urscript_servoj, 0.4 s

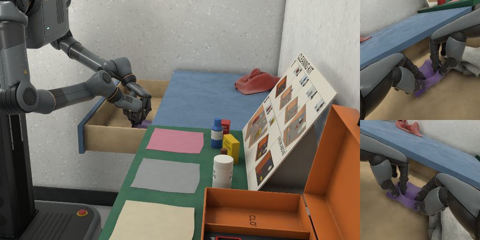R joints 7 25 -69 105 -22 -56 87, 393 71 724, 4 33 -94, 100 6 6, 0, tips 18 37 123, 24 53 126, 6 52 122, -14 42 56. L joints -19 40 -35 120 15 -37 35, 395 135 723, -2 -33 -94, -97 23 -6, 0, tips 17 -39 124, 24 -54 126, 6 -55 123, -14 -43 56. Torso joints 653. Base. Camera 684 -1485 1336, -7 93 -36, 100 9 3
servoj([0.1248, 0.4335, -1.2110, 1.8254, -0.3870, -0.9698, 1.5221]) # right
rq_move(255) # right
set_thumb([0.018, 0.037, 0.123]) # right
set_index([0.024, 0.053, 0.126]) # right
set_middle([0.006, 0.052, 0.122]) # right
set_ring([-0.014, 0.042, 0.056]) # right
servoj([-0.3294, 0.7022, -0.6031, 2.1015, 0.2586, -0.6398, 0.6167]) # left
rq_move(255) # left
set_thumb([0.017, -0.039, 0.124]) # left
set_index([0.024, -0.054, 0.126]) # left
set_middle([0.006, -0.055, 0.123]) # left
set_ring([-0.014, -0.043, 0.056]) # left
set_torso([0.653])
set_base([0.000, 0.000, 0.0000])

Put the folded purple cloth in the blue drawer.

servoj([0.0846, 0.4397, -1.2244, 1.8291, -0.3829, -0.9620, 1.5293]) # right
set_thumb([0.022, 0.069, 0.107]) # right
set_index([0.022, 0.031, 0.116]) # right
set_middle([0.006, 0.042, 0.116]) # right
set_ring([-0.013, 0.042, 0.056]) # right
servoj([-0.3675, 0.7054, -0.6172, 2.1044, 0.2518, -0.6488, 0.6195]) # left
set_thumb([0.022, -0.073, 0.106]) # left
set_index([0.022, -0.031, 0.116]) # left
set_middle([0.006, -0.045, 0.117]) # left
set_ring([-0.013, -0.042, 0.057]) # left
set_base([0.000, 0.000, 0.0001])
